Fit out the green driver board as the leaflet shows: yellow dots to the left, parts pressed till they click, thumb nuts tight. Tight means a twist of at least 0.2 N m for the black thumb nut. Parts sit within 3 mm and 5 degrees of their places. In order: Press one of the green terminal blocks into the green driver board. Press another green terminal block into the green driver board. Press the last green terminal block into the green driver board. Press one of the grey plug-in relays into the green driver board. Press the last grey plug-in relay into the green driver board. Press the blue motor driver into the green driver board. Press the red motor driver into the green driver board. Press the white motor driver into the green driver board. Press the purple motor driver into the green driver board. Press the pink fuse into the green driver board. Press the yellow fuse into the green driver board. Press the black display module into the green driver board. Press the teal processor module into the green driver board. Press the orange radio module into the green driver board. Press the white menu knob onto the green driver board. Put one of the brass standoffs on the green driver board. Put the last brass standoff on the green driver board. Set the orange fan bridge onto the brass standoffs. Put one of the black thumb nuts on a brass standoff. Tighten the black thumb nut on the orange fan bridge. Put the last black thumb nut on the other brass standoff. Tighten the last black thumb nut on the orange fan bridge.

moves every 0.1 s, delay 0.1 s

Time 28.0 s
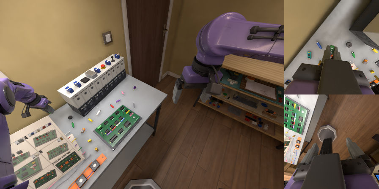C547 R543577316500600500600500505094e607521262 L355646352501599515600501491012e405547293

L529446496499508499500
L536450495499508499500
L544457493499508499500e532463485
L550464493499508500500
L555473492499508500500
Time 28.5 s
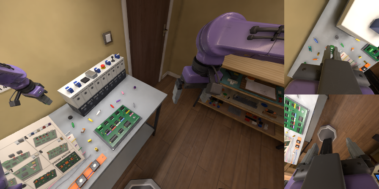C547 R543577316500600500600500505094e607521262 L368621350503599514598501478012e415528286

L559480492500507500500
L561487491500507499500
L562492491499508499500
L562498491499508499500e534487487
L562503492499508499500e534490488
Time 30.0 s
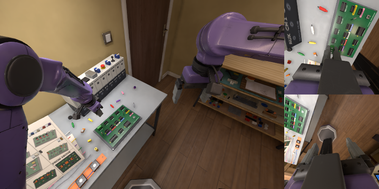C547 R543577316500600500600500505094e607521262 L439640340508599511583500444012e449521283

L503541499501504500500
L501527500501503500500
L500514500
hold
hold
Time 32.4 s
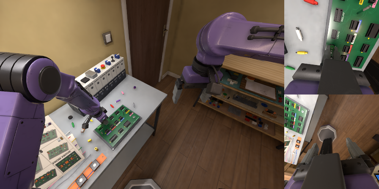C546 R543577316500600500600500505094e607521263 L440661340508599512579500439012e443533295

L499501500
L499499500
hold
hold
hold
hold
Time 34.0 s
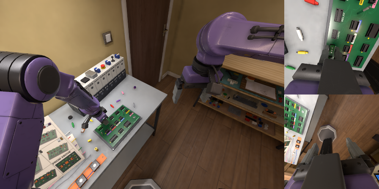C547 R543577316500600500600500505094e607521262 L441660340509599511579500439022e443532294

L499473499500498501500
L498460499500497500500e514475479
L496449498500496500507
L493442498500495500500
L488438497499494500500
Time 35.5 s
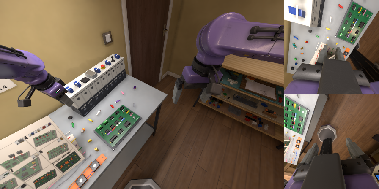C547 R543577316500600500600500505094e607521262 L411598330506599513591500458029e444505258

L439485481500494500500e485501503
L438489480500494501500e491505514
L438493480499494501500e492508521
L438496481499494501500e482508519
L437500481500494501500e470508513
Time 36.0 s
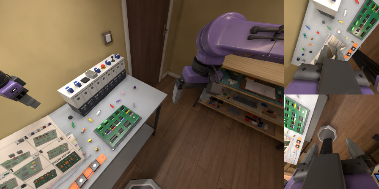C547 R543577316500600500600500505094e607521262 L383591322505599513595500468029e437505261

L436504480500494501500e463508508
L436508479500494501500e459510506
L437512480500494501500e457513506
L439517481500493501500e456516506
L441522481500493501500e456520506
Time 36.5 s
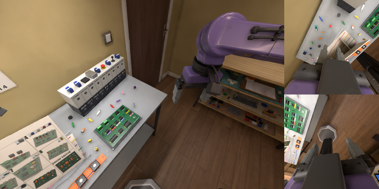C547 R543577316500600500600500505094e607521262 L355593313504599514597500477029e420510265

L444528482500494501500
L447534483500494501500
L450540484500494501500
L454546486500493501500
L460551488500494501500
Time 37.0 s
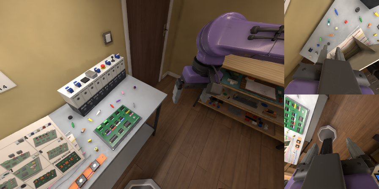C547 R543577316500600500600500505094e607521262 L329606305503599514599499486029e400521267

L467556490500494501500
L473559491500494501500
L478561493500493501500
L483563494500493501500
L487562496501494501500
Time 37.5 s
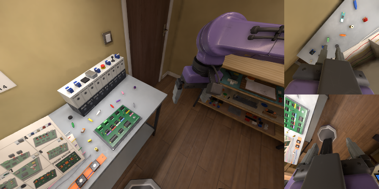C547 R543577316500600500600500505094e607521262 L314631300502599513600499496029e384538268

L492559497501495501500
L495549498501496501500
L497538499500497501500
L498524499500498501500
L499512499
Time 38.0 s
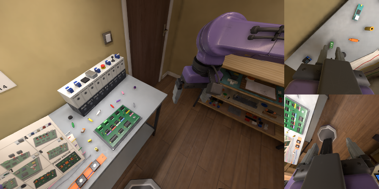C547 R543577316500600500600500505094e607521262 L311656299500599514600499504029e377555268

hold
hold
L501500500
hold
hold
hold
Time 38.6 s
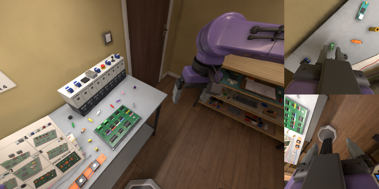C547 R543577316500600500600500505094e607521262 L310659298500599514600500505029e376558268

L501505500
L502510500
L502515500500501500500
L501516500
L501513500
L500508500
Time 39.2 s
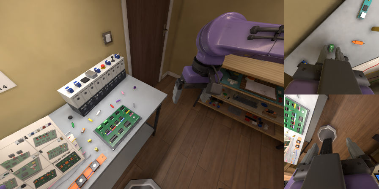C547 R543577316500600500600500505094e607521262 L311664299500599514600500504029e376561269

hold
L500501500
hold
L500500500500500500471
hold
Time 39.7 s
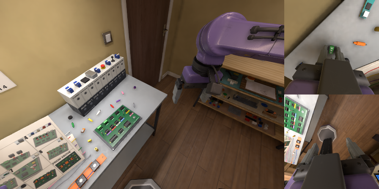C547 R543577316500600500600500505094e607521262 L311666299500599514600500504029e375563269

hold
hold
hold
L501500500
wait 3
L500491500
L500481500
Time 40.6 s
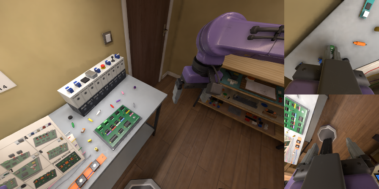C547 R543577316500600500600500505094e607521262 L311666299500599514600500504012e375562269

L501467500500501500500e507475502
L504456501500503500500e510467502
L508447502500505500500e514460501
L514443504500506500500
L521443507500506500500
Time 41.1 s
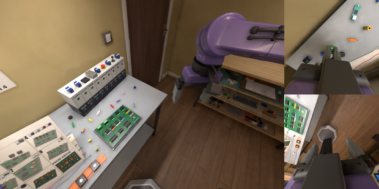C547 R543577316500600500600500505094e607521262 L312651299500599514600500501012e379550269

L529446510499506500500
L537451513499507499500
L543457516499507499500
L548463518500507499500
L551469519500507499500e540468504
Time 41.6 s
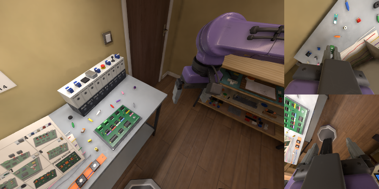C547 R543577316500600500600500505094e607521262 L326627304501599514600501491012e392529269

L555475520499507499500
L557480521499507499500
L559484522499507499500
L559487522500507499500
L559490522500507499500
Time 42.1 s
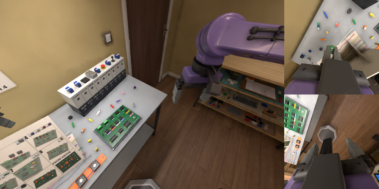C547 R543577316500600500600500505094e607521262 L351615313502599514598501480012e411516270

L560493522500507499500e538489501
L560495523500506499500
L561498523500507500500
L561499523500507500500
L560501523500507499500
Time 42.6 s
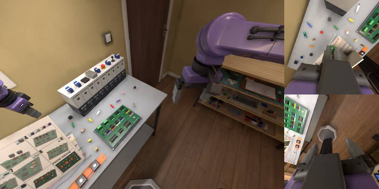C547 R543577316500600500600500505094e607521262 L378612323504599514595501470012e428510269

L560503522500506499500e531501503
L560505522499507499500e531503505
L560508522500507499500e529504506
L559511522500507499500
L558515522500507499500
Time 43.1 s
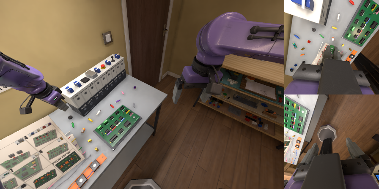C547 R543577316500600500600500505094e607521262 L406613334505599513592501460012e443511271

L557518521500507499500
L555524520500507499500e510510512
L552530519500506500500e501511515
L548536518501506500500
L543542516501506500500e500520524
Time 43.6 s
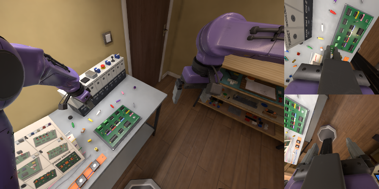C547 R543577316500600500600500505094e607521262 L431623343506599511587500450012e450515276

L535549513501507499500e497525529
L527554510500507499500
L517555507501506499500
L510552504501505500500
L504542501501504500500
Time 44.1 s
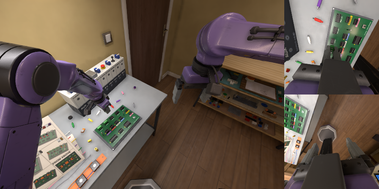C547 R543577316500600500600500505094e607521262 L447645349508599511581500442012e450527289

L501530500
L500516499
L500506500
hold
hold
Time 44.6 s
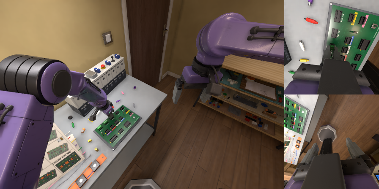C547 R543577316500600500600500505094e607521262 L448658349508599511579500439012e448535295

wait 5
L500501499
L500503499500501500500
L500504499
L500504500
L500504500
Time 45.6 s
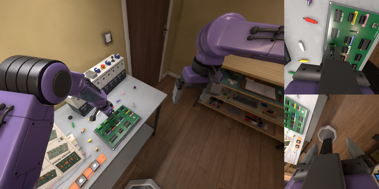C547 R543577316500600500600500505094e607521262 L448659349508599511579500438012e448535295

L500505500
L500506500
L500507500
L500506500
L500506500
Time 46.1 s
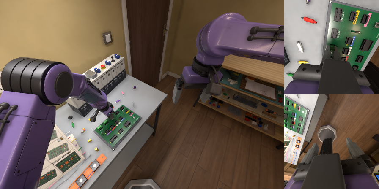C547 R543577316500600500600500505094e607521262 L448661349509599511579500438012e447537296

hold
hold
L500504500
L500501500
L500500500
L500499500
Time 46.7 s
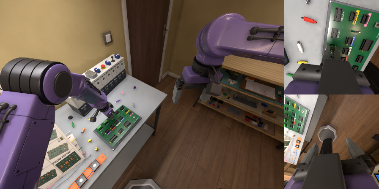C547 R543577316500600500600500505094e607521262 L448661349509599511579500438012e447537296

hold
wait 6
L500499501500500500514
L500499501500500500510
hold
L500500499
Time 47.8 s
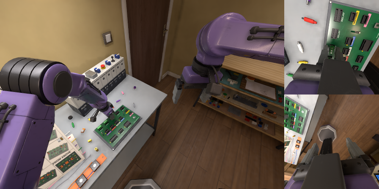C547 R543577316500600500600500505094e607521262 L448661349509599511579500438022e447537296

L500496499
L500490499
L500479500
L500468500
L500464500
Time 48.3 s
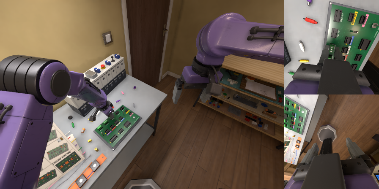C547 R543577316500600500600500505094e607521262 L448657349509599511579500438022e447534294

L500470499e507483485
L500482499e507490491
L500492500e504496496
Le501499499
hold
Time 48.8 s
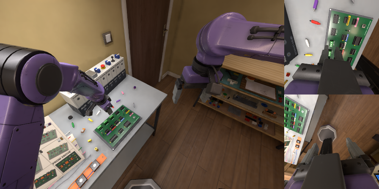C547 R543577316500600500600500505094e607521262 L448646349509599512579500438022e449527289

hold
hold
B500500497
B500500489
B500500478
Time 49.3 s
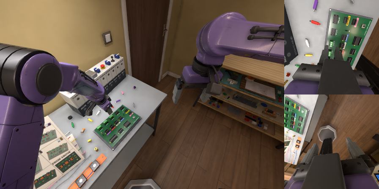C547 R543577316500600500600500505094e607521262 L448645349509599511579500438022e449527289

L501500500 B500500466
R502500499 B500500454
L502499500 B500500444
R502500499 L502499500 B500500436
B500500430
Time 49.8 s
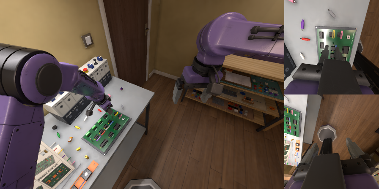C547 R543577316500600500600500505094e606521264 L448645349509599511579500438022e448527288

L501500500 B500500425
B500500422
B500500420
B500500420
B500500423
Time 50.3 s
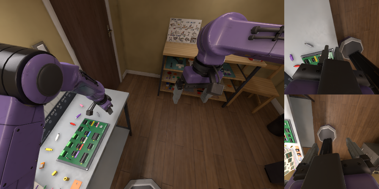C547 R543577316500600500600500505094e606522265 L449645349509599511579500438022e448527287

B500500427
B500500433
B500500440
B500500449
L499500500 B499500460
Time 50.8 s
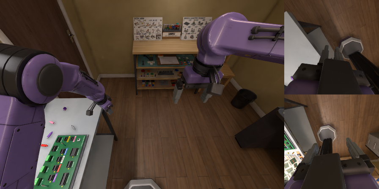C547 R543577316500600500600500505094e606522264 L449645349509599511579500438022e448527288

L498500500 B499500471
B500500483
R498499500 L497500499 B498500493
R498500501 B488500499
B473500501
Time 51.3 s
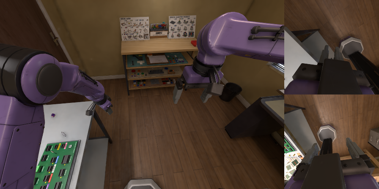C547 R543577316500600500600500505094e607521262 L448646349509599511579500438022e449527289

B459500500
B451500499
B450500499
B456500499
B469500499
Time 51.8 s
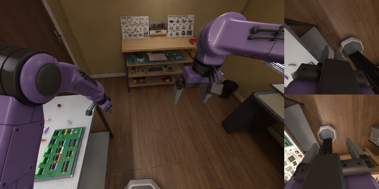C546 R543576316500600501600500505094e607522266 L448645350509599512579500438022e449527293

hold
B498500507
B501500519
R499501503 B500500533
B500500544
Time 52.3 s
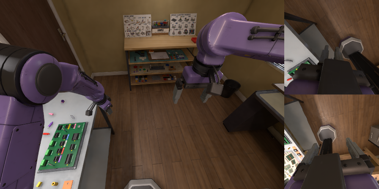C547 R543577316500600500600500504094e607521259 L448646349509599511579500438022e450527288

R497498496 L497498496500499500500 B500500555
B500500564
R499500502 B500500571
B500500576
R499500500 B501500578
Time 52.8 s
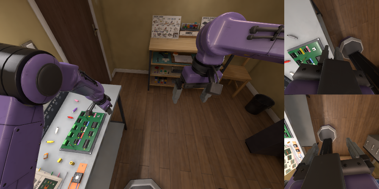C547 R542577316500600500600500504094e608521259 L448645349508599511579500439022e452527290

B500500578
B500500576
B500500571
B500500564
B500500556
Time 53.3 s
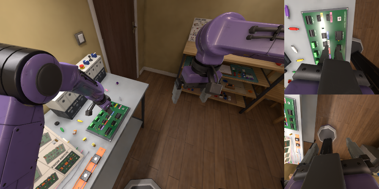C547 R542577316500600500600500505094e608521260 L448645349509599511579500439022e452527290

B500500546
B500500533
R501500499 B500500520
R502500499 L502500500
hold
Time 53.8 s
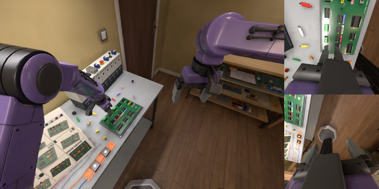C547 R543577316500600500600500505094e607521262 L448645349509599511579500439022e450527289

R502500500
hold
hold
L499499500500500500509
L499492500500498500500
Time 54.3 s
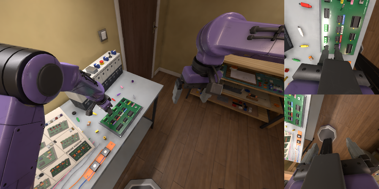C547 R543577316500600500600500505094e607521262 L448645349508599511579500439022e450527289

L498482500499495499500
L493471499498490497500
L487463497496486495500
L478456496495479493500
L471453496494474491500
